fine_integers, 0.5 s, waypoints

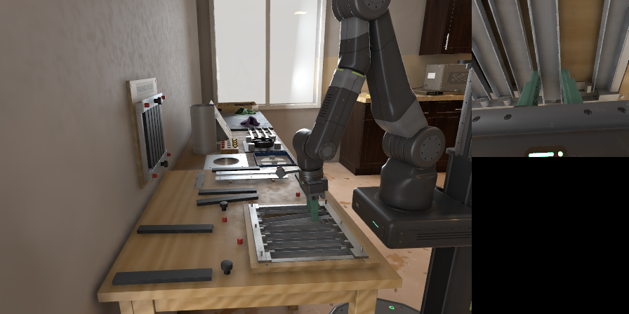R 348 20 33, -10 0 -100, 1 -100 0, 29. Base. Camera 591 824 464, -2 -96 -29, -100 3 -3
34768,1978,3335,-31355,-100,1510,2897,0,0,0

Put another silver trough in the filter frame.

34662,2010,1810,-31414,-89,64,0,26,-38,0
